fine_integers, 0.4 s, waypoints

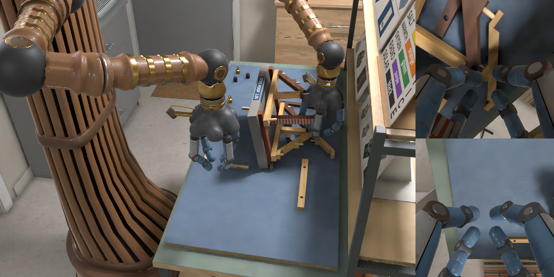R 524 -408 242, 0 0 -100, 70 71 0, 27, tips 0 -24 179, 23 0 179, 0 23 179, -23 0 178. L 785 -2 79, -4 0 -100, 15 99 -1, 36, tips 0 28 178, 18 0 175, 0 -28 178, -28 0 179. Base. Camera 758 -1334 1052, -21 76 -61, 97 22 -5
52371,-40823,24221,11926,29036,1,2701,0,-2358,17880,2306,34,17858,49,2303,17882,-2350,-34,17846,78521,-161,7899,-2352,-30945,87,3638,0,2844,17843,1792,-33,17451,28,-2754,17836,-2776,46,17890,0,0,0

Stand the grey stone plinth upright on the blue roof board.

56125,-38699,23611,8056,30595,2224,6607,0,-4532,17881,4539,34,17840,48,4533,17862,-4532,-33,17828,77695,-363,6903,-2425,-31343,-5,3661,0,2860,17848,6363,-330,18676,26,-2763,17833,-2768,44,17893,-16,-2,-3
